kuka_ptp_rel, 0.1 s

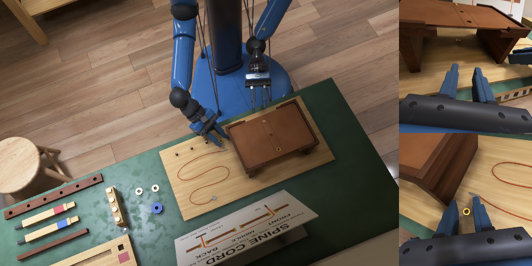R joints 26 -7 88 47 -59 107, 498 -264 35, 65 38 -66, 50 -87 0, 28. L joints -54 -8 79 -81 -32 -88, 439 -84 57, 88 -33 -35, -35 -94 0, 28. Torso joints 769. Base. Camera 997 -394 1375, -38 5 -92, 36 93 -10

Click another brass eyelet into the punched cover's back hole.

R: PTP_REL {A1 -0.01, A2 0.05, A3 -0.07, A4 -0.01, A5 0.02, A6 0.01}
L: PTP_REL {A1 0.04, A2 0.03, A3 -0.05, A4 0.01, A5 0.04, A6 -0.01}
